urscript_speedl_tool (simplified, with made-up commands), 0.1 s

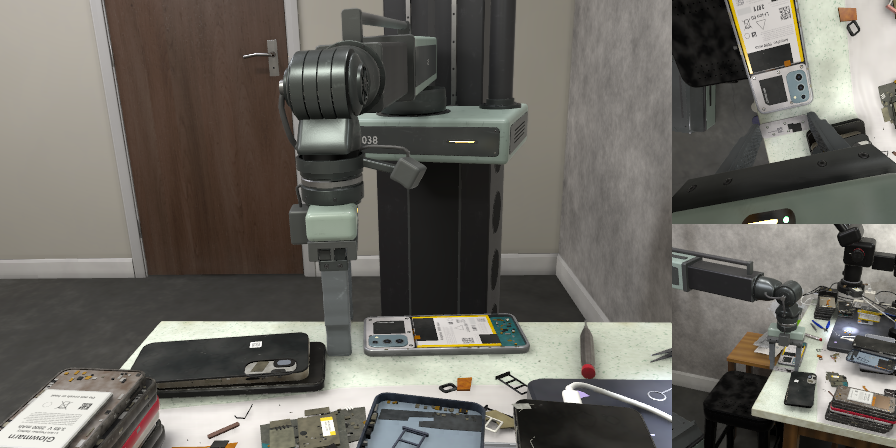R -10 290 567, 0 100 0, -5 0 -100, 70. Camera 303, -2 29 96, 100 5 0

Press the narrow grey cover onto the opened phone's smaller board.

speedl(in_tool([0.000, 0.000, 0.000, 0.00, 0.00, 0.00]), a=5)
rq_move(109)
